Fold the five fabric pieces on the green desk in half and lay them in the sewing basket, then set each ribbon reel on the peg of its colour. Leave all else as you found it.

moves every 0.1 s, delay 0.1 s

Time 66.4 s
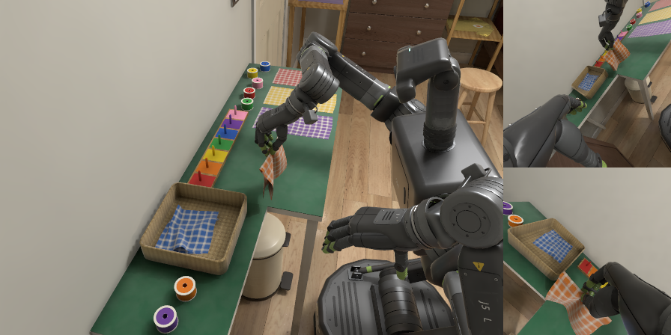C542 R510654433500600500400500510000t515545622i521555625m505552624r487548622l472550609e546620508 L547631336500600501581500441096t515512623i521394624m504394625r487393622l472396602e584644279

R492499464500498501500
R492500465499498501500
R492499465499498501500 L501499501
R492500465500498500500
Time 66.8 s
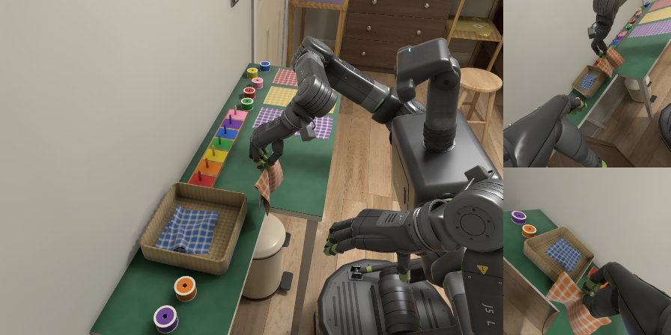C542 R506655416500600500400500507000t515545622i521555625m505552624r487548622l472550609e540618492 L547631336500600501581500441096t515512623i521394624m504394625r487393622l472396602e585644279

R492499464500497500500
R493499464e495497465
R493499467499498501500e497497468
R494499471e498498471
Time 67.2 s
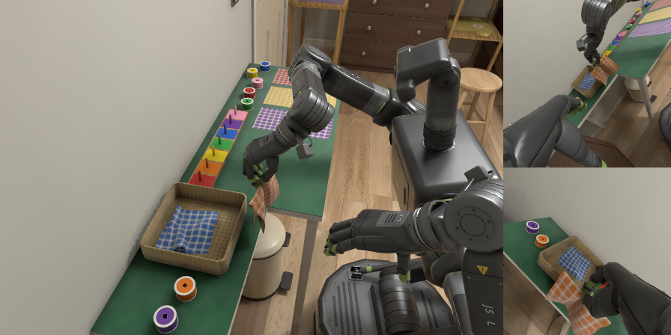C542 R503655402501600500400501504000t515545622i521555625m505552624r487548622l472550609e538617478 L547631335500600500581500441096t515512623i521394624m504394625r487393622l472396602e585645279

R495500477
R497499483500499500500
R499500491
hold
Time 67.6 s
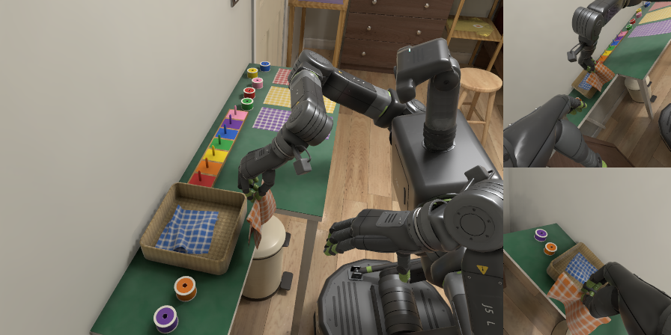C542 R501655393501600501400501503000t515545622i521555625m505552624r487548622l472550609e538617470 L547631336500600501581500441096t515512623i521394624m504394625r487393622l472396602e585644279

R501498501499500501500
hold
hold
R501499501
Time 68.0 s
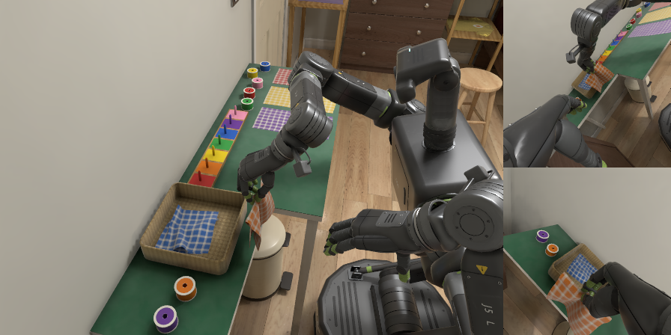C542 R501655392500600500400500502000t515545622i521555625m505552624r487548622l472550609e538617470 L547631336500600501581500441096t515512623i521394624m504394625r487393622l472396602e585644279

hold
hold
hold
hold
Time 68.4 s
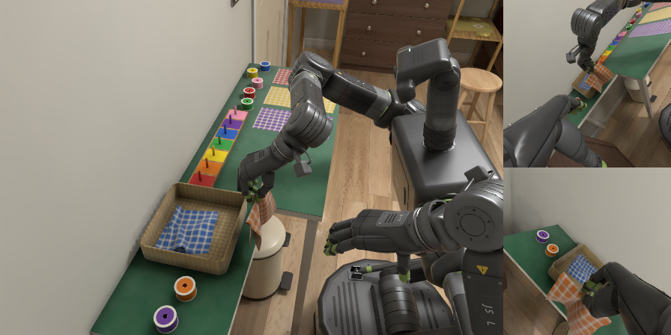C542 R501655392500600500400500502000t515545622i521555625m505552624r487548622l472550609e537617470 L547631336500600501581500441096t515512623i521394624m504394625r487393622l472396602e585644279

hold
hold
hold
hold
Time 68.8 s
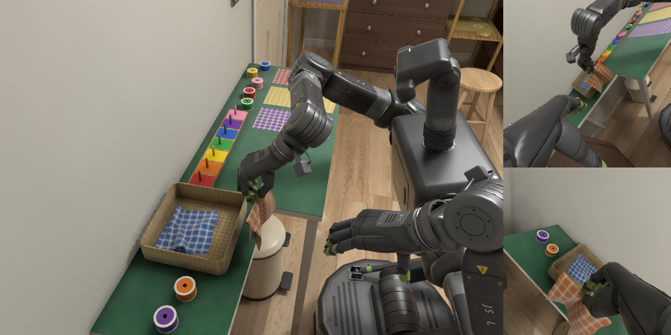C542 R501655392500600500400500502000t515545622i521555625m505552624r487548622l472550609e537617470 L547631336500600501581500441096t515512623i521394624m504394625r487393622l472396602e585644279

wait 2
R499500501
R496502502500499501500
R492505502
R489506503501499501500
R487507502500499501500
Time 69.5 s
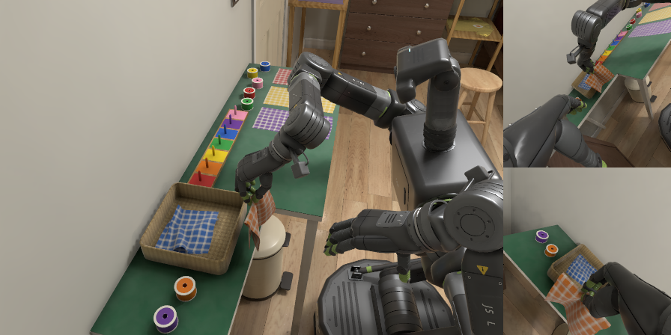C542 R499656392500600500400500502000t515545622i521555625m505552624r487548622l472550609e537618471 L547631336500600501581500441096t515512623i521394624m504394625r487393622l472396602e585644279

R487508502500498502500
R486509503
R486509503500498502500
R485508503
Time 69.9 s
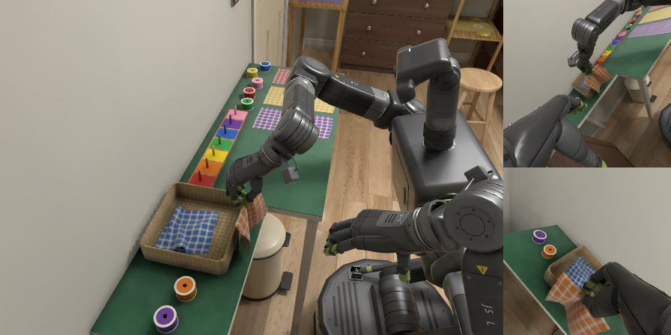C542 R493660393498600501400498500000t515545622i521555625m505552624r487548622l472550609e536621471 L547631336500600501581500441096t515512623i521394624m504394625r487393622l472396602e585644279

R486508502500499502500
R486508503501499502500
R486509503501498502500e498504497
R486509503500499502500
